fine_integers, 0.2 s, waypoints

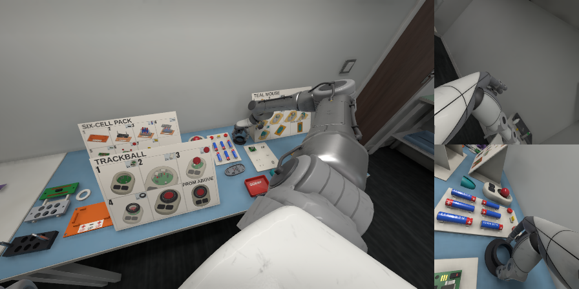R 495 -662 27, 0 0 -100, 88 47 0, 35, tips 13 14 134, 17 83 135, 7 48 68, -11 46 61. L 458 414 513, 90 42 -9, 42 -91 0, 104, tips 9 10 133, 25 -112 135, 6 -113 135, -11 -113 131. Base. Head -46 43. Camera 112 -62 637, 50 -52 -69, -72 -70 0
49532,-66249,2696,-16233,-26890,-72,3537,1265,1433,13382,1671,8333,13522,675,4846,6782,-1104,4639,6054,45797,41393,51285,-20783,-4518,-18980,10370,877,991,13309,2492,-11246,13485,646,-11255,13532,-1139,-11316,13132,0,0,0,-7985,7579

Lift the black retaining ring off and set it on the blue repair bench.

49563,-66273,2645,-16222,-26894,-66,2189,1265,1333,13382,1771,8333,13522,676,4822,6783,-1101,4588,6050,45793,41392,51284,-20782,-4530,-18992,10370,877,986,13311,2492,-11248,13484,646,-11251,13532,-1140,-11316,13132,2,3,1,-7963,7579
